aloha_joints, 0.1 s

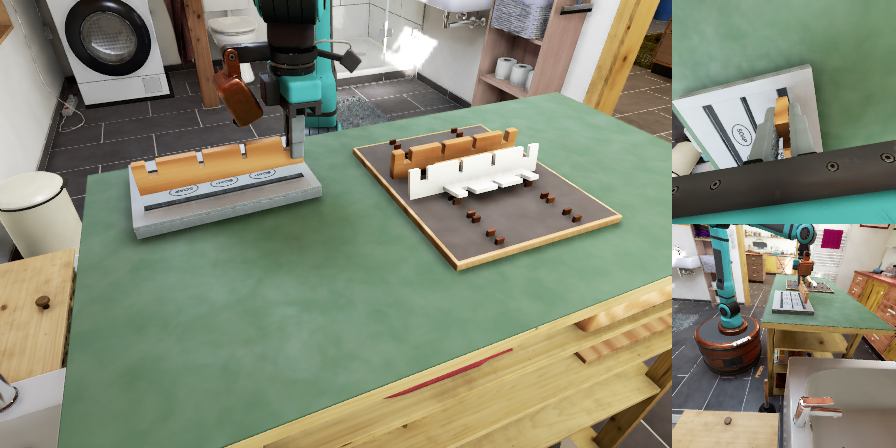R joints -2 1 101 -2 77 67, 664 16 938, 2 -3 -100, 90 43 0, 12. Base. Camera 1261 112 1253, -79 -4 -62, -5 100 0
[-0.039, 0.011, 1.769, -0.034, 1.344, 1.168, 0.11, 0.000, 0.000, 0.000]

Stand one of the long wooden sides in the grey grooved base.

[-0.044, 0.016, 1.768, -0.049, 1.349, 1.177, 0.00, 0.000, 0.000, 0.000]
